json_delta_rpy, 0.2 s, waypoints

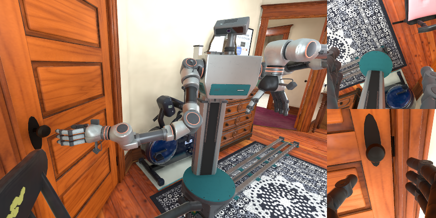R 420 -857 919, -9 -100 2, 100 -9 2, 80, tips 0 -49 144, 23 48 146, 0 48 146, -23 48 146. L 483 -34 1029, 0 0 -100, 0 -100 0, 126, tips 0 76 145, 23 -74 147, 0 -74 147, -23 -74 147. Base. Camera 1051 -526 1206, -95 11 -29, 10 99 3

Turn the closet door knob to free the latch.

{"right": {"position": {"x": -2.2, "y": -15.0, "z": -3.7}, "rotation": {"roll": 0.6, "pitch": 0.9, "yaw": -6.7}, "grip": 0.64, "thumb": {"thumb_x": 0.0, "thumb_y": -0.1, "thumb_z": -0.1}, "index": {"index_x": 0.0, "index_y": 0.2, "index_z": 0.0}, "middle": {"middle_x": 0.0, "middle_y": 0.2, "middle_z": 0.0}, "ring": {"ring_x": 0.0, "ring_y": 0.2, "ring_z": 0.0}}, "left": {"position": {"x": -0.2, "y": 0.0, "z": 0.1}}, "base": {"forward": 0.0, "left": 0.1, "turn_left": 0.0}}
